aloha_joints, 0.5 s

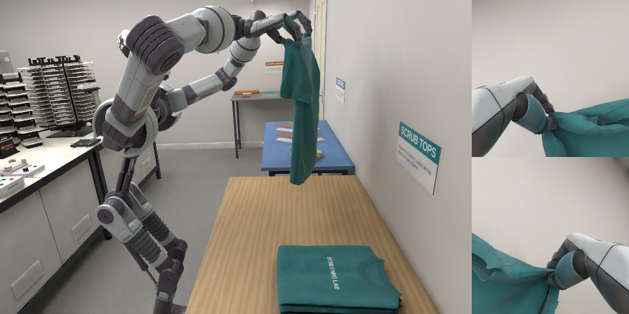R joints -20 141 79 115 49 -84 94, 727 -83 744, 71 -4 -70, 68 -23 70, 0, tips 21 47 155, 29 65 156, 6 63 154. L joints 125 54 -57 102 57 -62 46, 799 240 776, 67 -24 -70, -71 5 -70, 0, tips 20 -45 155, 29 -65 155, 3 -63 155. Torso joints 479. Base. Camera 629 -1314 763, -12 93 -35, 99 10 -7
[2.173, 0.941, -1.002, 1.781, 1.003, -1.084, 0.803, 0.00, 0.020, -0.045, 0.155, 0.029, -0.065, 0.155, 0.003, -0.063, 0.155, -0.349, 2.462, 1.386, 2.004, 0.860, -1.464, 1.641, 0.00, 0.021, 0.047, 0.155, 0.029, 0.065, 0.156, 0.006, 0.063, 0.154, 0.479, 0.000, 0.000, 0.000]

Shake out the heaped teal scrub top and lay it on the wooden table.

[2.171, 0.942, -1.002, 1.780, 1.003, -1.080, 0.802, 0.00, 0.026, -0.087, 0.136, 0.029, -0.040, 0.143, 0.007, -0.049, 0.148, -0.350, 2.465, 1.385, 2.001, 0.859, -1.464, 1.641, 0.00, 0.026, 0.088, 0.136, 0.028, 0.037, 0.143, 0.006, 0.053, 0.148, 0.479, 0.006, 0.006, -0.007]
